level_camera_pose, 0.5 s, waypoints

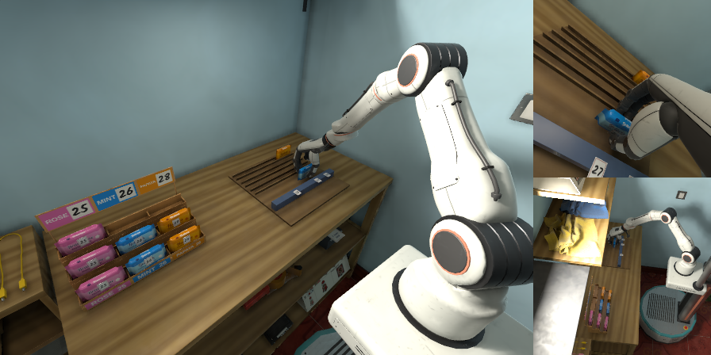R 200 640 936, 0 100 1, -67 0 74, 33, tips 22 39 177, 34 94 178, 9 93 177, -14 58 91, -30 56 82. Base. Camera 1493, 2 59 81, 100 -4 0
R550660484500600501433500574033t500500500i500500500m500500500r500500500l500500500 B500500500

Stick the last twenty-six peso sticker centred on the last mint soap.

R550659484500600501433500574030t499501500i500497500m500499500r499500502l500500502
